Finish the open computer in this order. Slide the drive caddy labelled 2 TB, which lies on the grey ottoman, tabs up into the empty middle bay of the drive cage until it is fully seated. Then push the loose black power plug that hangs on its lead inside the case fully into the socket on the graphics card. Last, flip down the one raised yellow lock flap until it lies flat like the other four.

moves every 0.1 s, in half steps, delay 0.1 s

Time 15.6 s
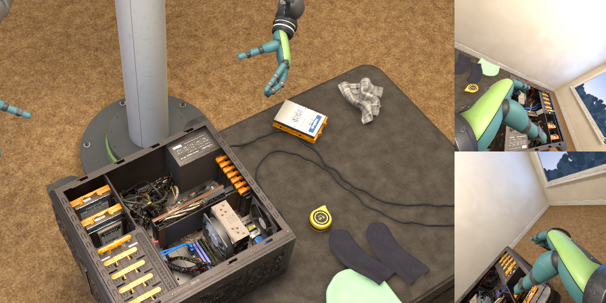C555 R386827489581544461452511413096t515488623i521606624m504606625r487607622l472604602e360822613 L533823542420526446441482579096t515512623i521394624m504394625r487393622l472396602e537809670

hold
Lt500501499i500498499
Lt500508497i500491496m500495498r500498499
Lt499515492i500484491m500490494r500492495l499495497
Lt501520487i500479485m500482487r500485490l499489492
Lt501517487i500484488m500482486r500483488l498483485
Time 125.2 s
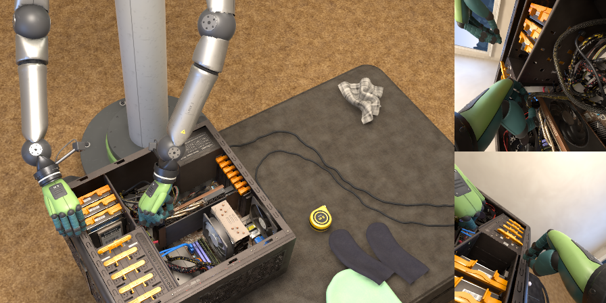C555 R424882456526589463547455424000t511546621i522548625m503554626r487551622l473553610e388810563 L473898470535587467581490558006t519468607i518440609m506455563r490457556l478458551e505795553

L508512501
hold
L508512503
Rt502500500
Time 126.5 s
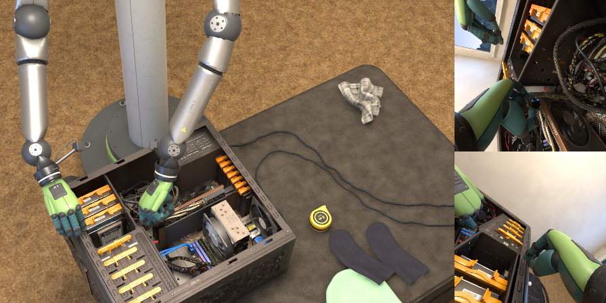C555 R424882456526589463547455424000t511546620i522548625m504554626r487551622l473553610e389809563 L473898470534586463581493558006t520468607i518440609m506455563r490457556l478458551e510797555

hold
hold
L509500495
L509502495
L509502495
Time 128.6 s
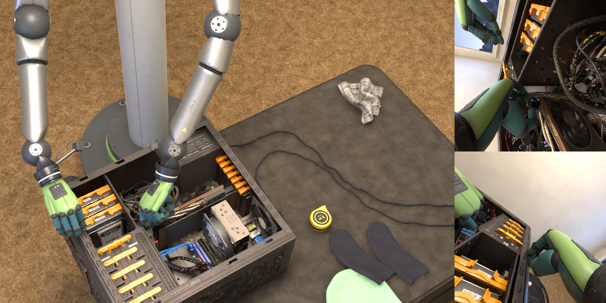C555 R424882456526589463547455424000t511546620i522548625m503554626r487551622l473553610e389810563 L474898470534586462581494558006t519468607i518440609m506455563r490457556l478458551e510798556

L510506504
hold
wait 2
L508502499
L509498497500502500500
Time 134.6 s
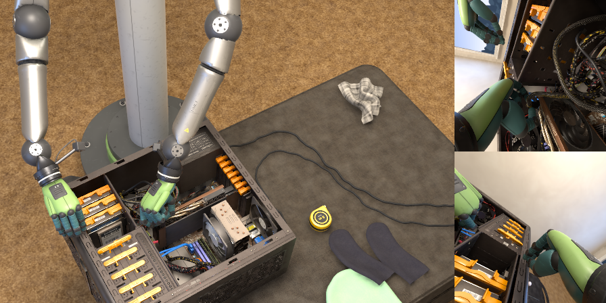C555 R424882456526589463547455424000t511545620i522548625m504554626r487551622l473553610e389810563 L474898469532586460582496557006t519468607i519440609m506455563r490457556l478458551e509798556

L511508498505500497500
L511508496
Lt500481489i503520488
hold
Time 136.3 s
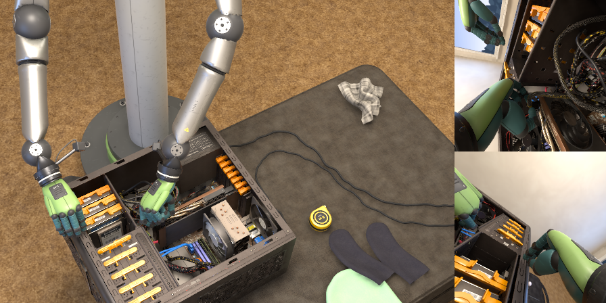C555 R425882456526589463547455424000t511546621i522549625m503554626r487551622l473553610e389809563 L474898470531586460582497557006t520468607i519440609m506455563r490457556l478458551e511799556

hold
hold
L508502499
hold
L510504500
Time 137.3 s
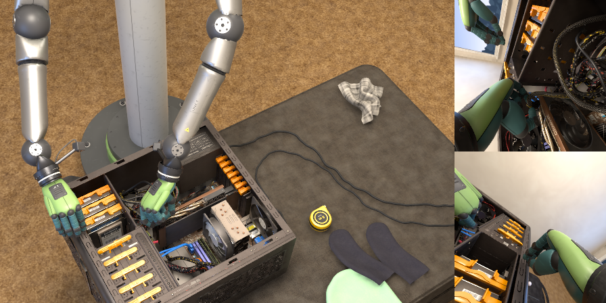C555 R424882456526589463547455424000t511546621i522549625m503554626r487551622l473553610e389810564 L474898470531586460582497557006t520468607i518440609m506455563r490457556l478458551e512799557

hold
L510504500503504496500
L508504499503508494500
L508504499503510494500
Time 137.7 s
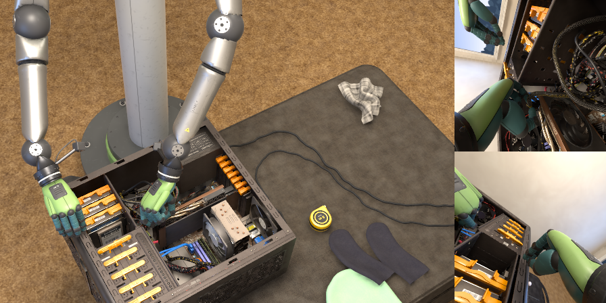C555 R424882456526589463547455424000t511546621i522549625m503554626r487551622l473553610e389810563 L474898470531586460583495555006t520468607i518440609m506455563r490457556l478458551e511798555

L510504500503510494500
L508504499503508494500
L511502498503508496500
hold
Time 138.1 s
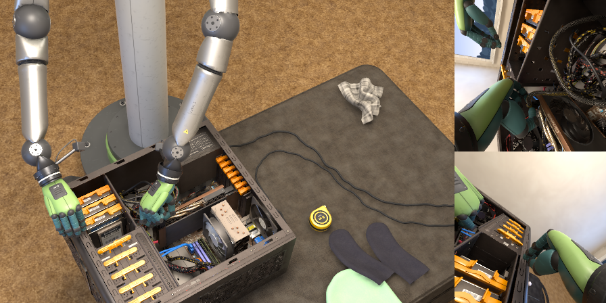C555 R424882456526589463547455424000t511546621i522549625m503554626r487551622l473553610e389810563 L474898470531586460586492550006t520468607i518440609m506455563r490457556l478458551e508794553

hold
hold
L510504500
L510504500501502496500
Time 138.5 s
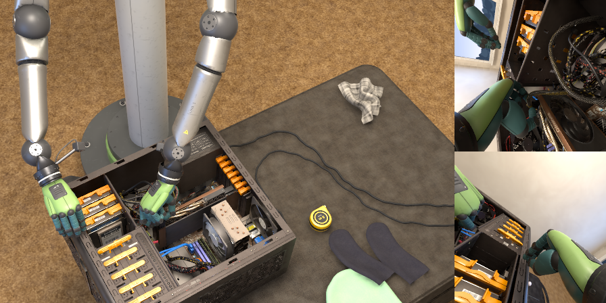C555 R424882456526589463547455424000t511546621i522549625m503554626r487551622l473553610e389810564 L474898470531586460587492549006t520468607i518440609m506455563r490457556l478458551e507794552

L510504500
L510506500
L510506500500502498500
L510506500501504496500
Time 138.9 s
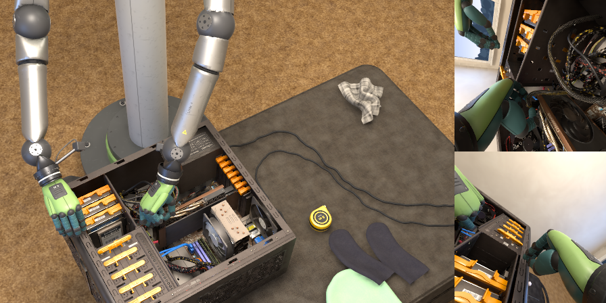C555 R424882456526589463547455424000t511546621i522549625m503554626r487551622l473553610e389810563 L474899470532586460587491549006t520468607i518440609m506455563r490457556l478458551e505793552

hold
L510506500
hold
hold
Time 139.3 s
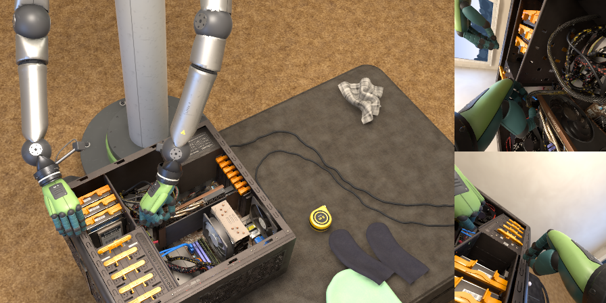C555 R424882456526589463547455424000t511546621i522549625m503554626r487551622l473553610e389810564 L474899470532586460587490548006t520468607i518440609m506455563r490457556l478458551e504793551

hold
L513506496
L513506496500500498500
L513504496i504520488
L513504494502502498500
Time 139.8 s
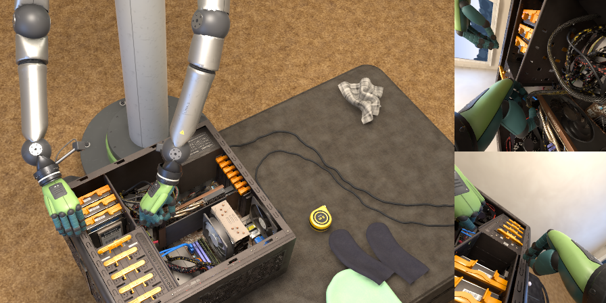C555 R424882456526589463547455424000t511546621i522549625m503554626r487551622l473553610e389810564 L474899469532586461587489549006t521469607i518440608m506455563r490457556l478458551e502792551

L515506494503502496500e487508506
L515506494e491510509
Le495510507
Le497510508
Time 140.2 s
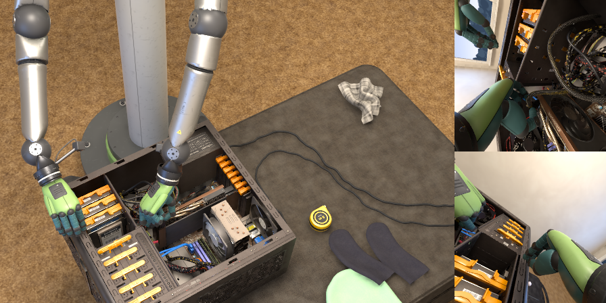C555 R424881456526589463547455424000t511546621i522549625m503554626r487551622l473553610e389810564 L474899469533586461587489548007t521469607i519440608m506455563r490457556l478458551e501792551

Le497510508
Le497510508
Le497510508
Le497510508
L515506496e497508506
L514508500501500496500e499506504
L514510502501498496500e499506504
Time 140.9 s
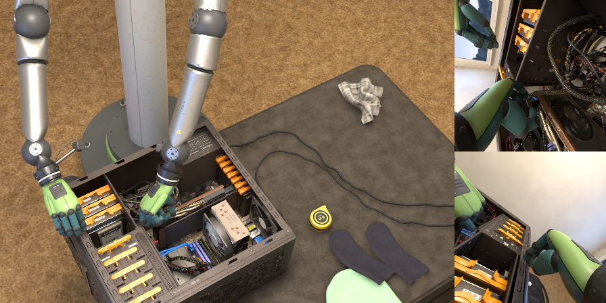C555 R424881456526589463547455424000t511546621i522549625m503554626r487551622l473553610e389810564 L474899469533586461587489549007t521469607i519440608m506455563r490457556l478458551e501792551

L512510504
L512512504
L513516506498500498500
L513518506
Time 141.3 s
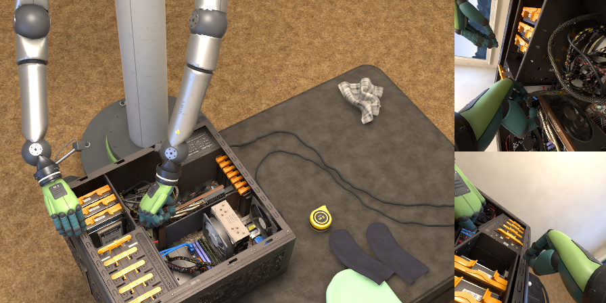C555 R424881456526589463547455424000t511546621i522549625m503554626r487551622l473553610e389810563 L474899469534586462586488550007t521469607i518440607m506455563r490457556l478458551e501792551

L513520508500500498500
L511522508
L513518510500500498500
hold
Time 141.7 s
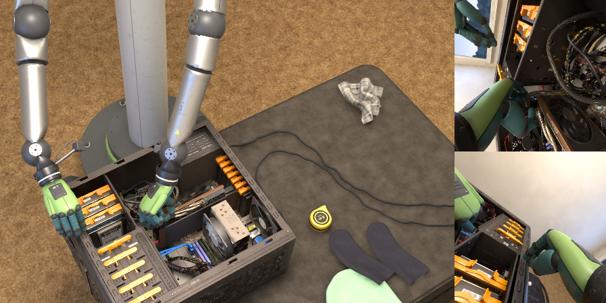C555 R424882456526589463547455424000t511546621i522549625m503554626r487551622l473553610e389810564 L474900469535585461585488551006t519468606i518439608m506455563r490457556l478458551e499794553

hold
hold
L513518510
L513520510
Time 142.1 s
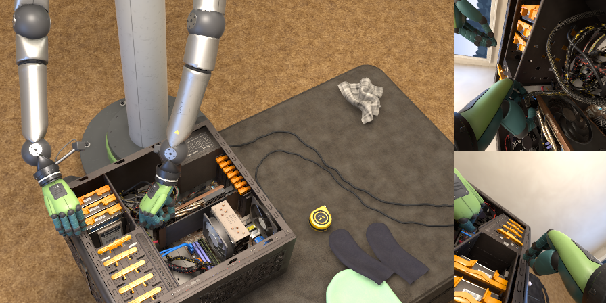C555 R424882456526589463547455424000t511546621i522549625m503554626r487551622l473553610e389810563 L474900469535585461585488551006t519468606i518439608m506455563r490457556l478458551e499794553

hold
L513522510500500498500
L514522512
L514522512500502498500
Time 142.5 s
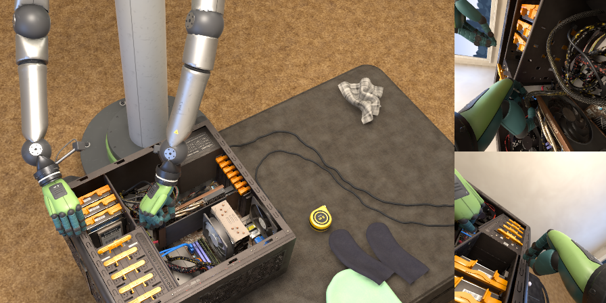C555 R424881456526589463547455424000t511546621i522549625m503554626r487551622l473553610e389810563 L474900469535585461585488552006t519468605i518439608m506455563r490457556l478458551e499795553

hold
L514524512
L514524512500500498500
hold
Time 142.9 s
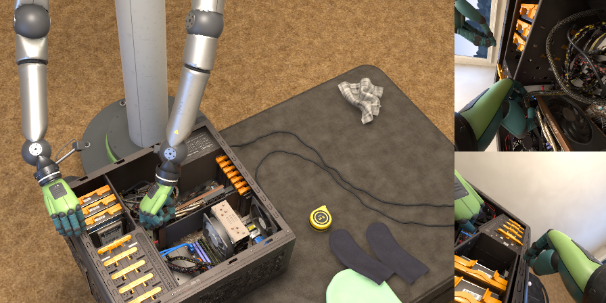C555 R424881456526589463547455424000t511546621i522549625m503554626r487551622l473553610e389810564 L474900469535585461585488552006t519467605i518438608m506455563r490457556l478458551e498795554

hold
L514524512t502474485i505527482
L514526512498500500500t503473483i506529480
L514528514t503472483
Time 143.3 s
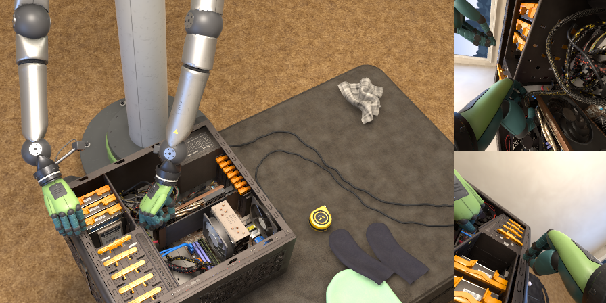C555 R424881456526589463547455424000t511546621i522549625m503554626r487551622l473553610e389810564 L474900469536585460585489552006t519467604i518438607m506455563r490457556l478458551e498796554

L514530514496498499500e506530525
L514530516t503473484e510534528
L514530516496498499500e506532527
L514530516t504474485i507531479e500532528
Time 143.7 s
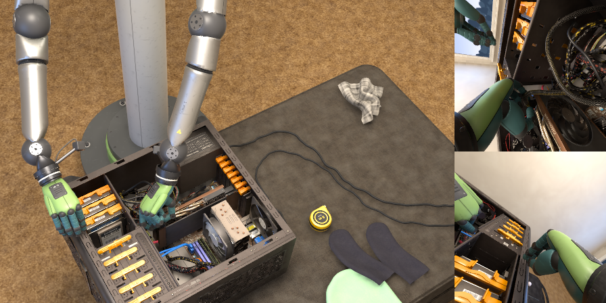C555 R424881456526589463547455424000t511546621i522549625m503554626r487551622l473553610e388810564 L474901469536583458584491554005t516465603i518436608m506455563r490457556l478458551e501798556

L514530516498498500500e494530527
hold
hold
Lt507477489i508533477
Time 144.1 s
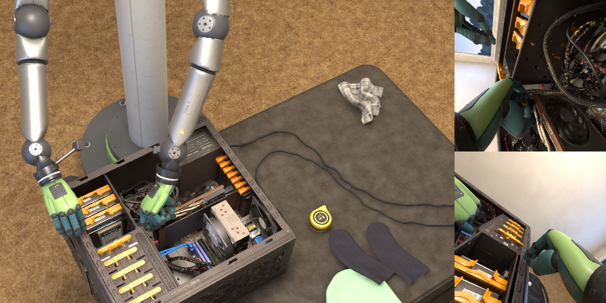C555 R424881456526589463547455424000t511546621i522549625m503554626r487551622l473553610e388810564 L475901470536583458583492555004t514463600i517434609m506455563r490457556l478458551e502800557

hold
hold
L508520511t506480492i507531480
L509516509t506482494i506530482
L507512507t506483495i506529483
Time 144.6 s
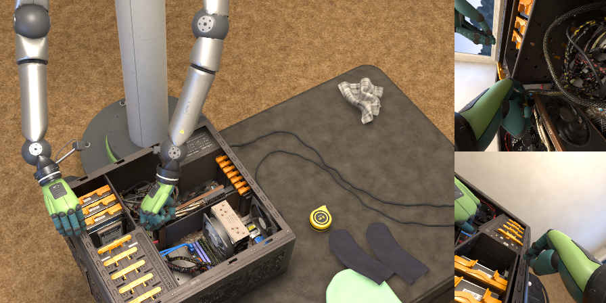C555 R424882456526589463547455424000t511546621i522549625m503554626r487551622l473553610e389810564 L475901470536583458583491555004t514463601i517435609m506455563r490457556l478458551e503800557

L507508505502500500500t506484495i506528484
L506506503i505527484
L506502501t504488496i504521489
Lt501495498i501507497
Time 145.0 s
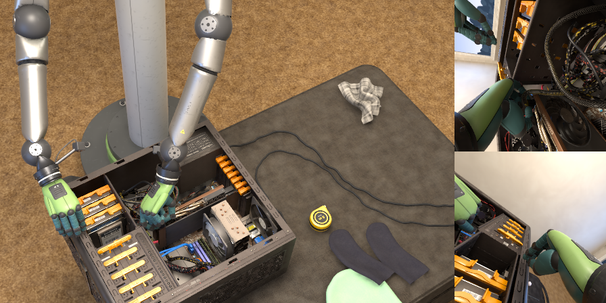C555 R424882456526589463547455424000t511546621i522549625m503554626r487551622l473553610e389810564 L475901469536584459583491555004t515464603i518436610m506455563r490457556l478458551e505799556

Lt499500499i500499500
Lt499501499i500498500
Lt499502501i500497500
Lt499502500i500498500
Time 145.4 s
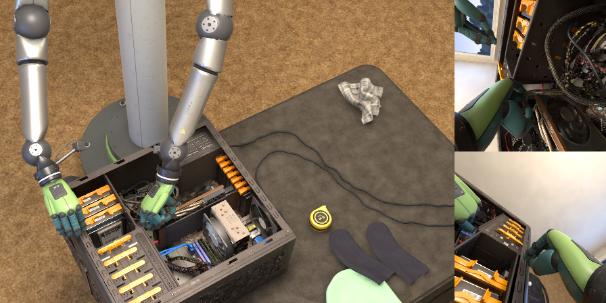C555 R425882456526589463547455424000t511546621i522549625m503554626r487551622l473553610e389810563 L475901469536584459583491555006t515465602i517433610m506455563r490457556l478458551e505799557

Lt499503501
Lt499503500
Lt500502501
L498498502502502502500t500501500
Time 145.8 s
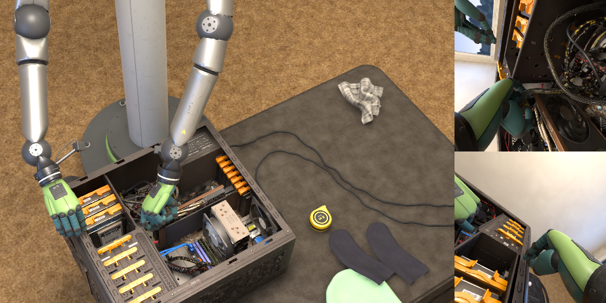C555 R425882456526589463547455424000t511546621i522549625m503554626r487551622l473553610e389810563 L476901470536584459583491555009t514467602i517431610m506455563r490457556l478458551e505799557

L496492501501502504500t501501500
L498488500501500504500t501500500
L498488500501500504500t501500501i500500499m500501503r500501502l500501501
L496488499501500504500t501501502i500501499m500501505
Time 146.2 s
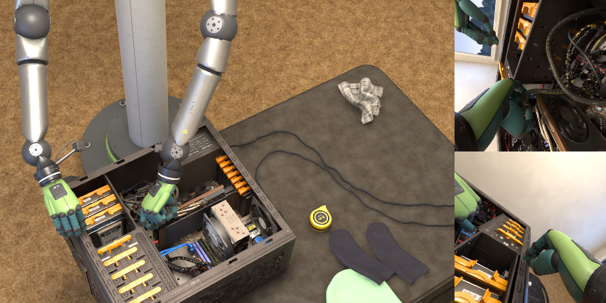C555 R424882456526589463547455424000t511546621i522549625m503554626r487551622l473553610e389810564 L475899470534585460584493554010t514468603i517432610m506455563r490457556l478458551e509798555

L498488500501500504500t502502502i500502498m500500506r500502506l501502505
Lt502503502m500500506r500501503l501501504
Lt502503502m500500506r500503504
Li500501500r500502504l500500502
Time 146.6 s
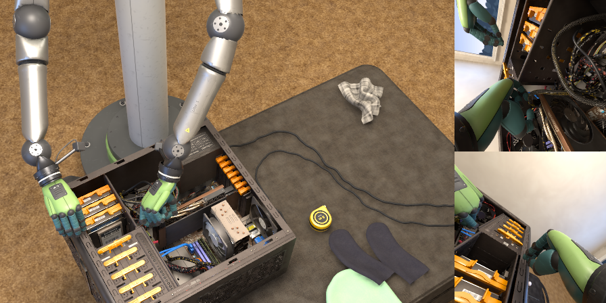C555 R424882456526589463547455424000t511546621i522549625m503554626r487551622l473553610e389810564 L475897470532586460584494554010t516470605i517434608m506456570r490459561l479460555e512797554

Lm500500503
L498500500498500500500t500498501i500503500r500499504l500501504
L496500497493504503500t501496499i501504498r500499502l501500502
L499500496489506504500t500498500i500502500l501500502
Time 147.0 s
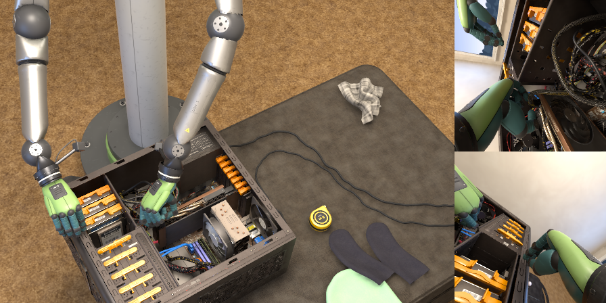C555 R424882456526589463547455424000t511546621i522549625m503554626r487551622l473553610e389810564 L474897469531585458584496553009t517470606i518436608m506456574r490460566l478461559e512798556

L499500492487508504500i500502499
L499500494489508504500t500496498i501505498m500500498r500500498l500500499
L501500496491506503500t500498500i500504500m500501500r500500501l500500501
Lt500497500i500504501m500500501r500500501l500500501
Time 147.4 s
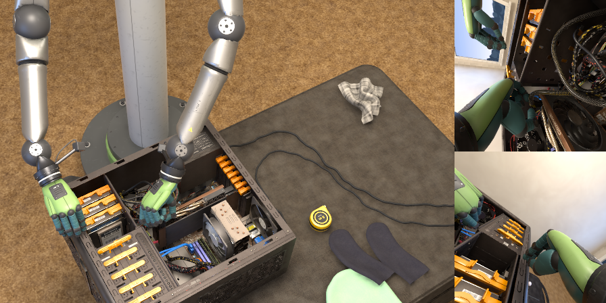C555 R424882456526589463547455424000t511546621i522549625m503554626r487551622l473553610e389810564 L474897468526583451587502550004t517467605i518440606m506456573r490460565l479461559e513803560

L500500498t500498501r500500501l500500501
Lt500501500i500501500
Lt501495498i501506497m500500498r500500498l500500498
Lt500500501i500502500m499500500r500500499l501500500
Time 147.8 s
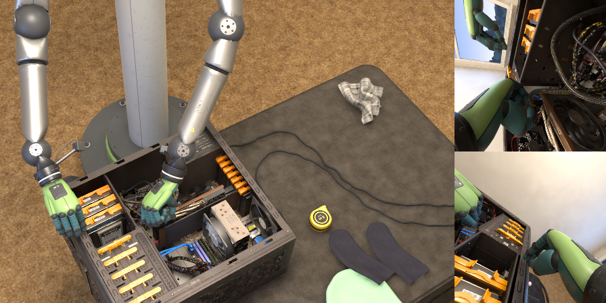C555 R424882456526589463547455424000t511546621i522549625m503554626r487551622l473553610e389810564 L474897467526582449587503549000t518465605i519443607m507456574r490460566l479461559e512803560

Lt500497501i500504501r500500501
Lt500498501i500503501m500500501r500500501l500500501
Lt500497500i501504500
Lt500496500
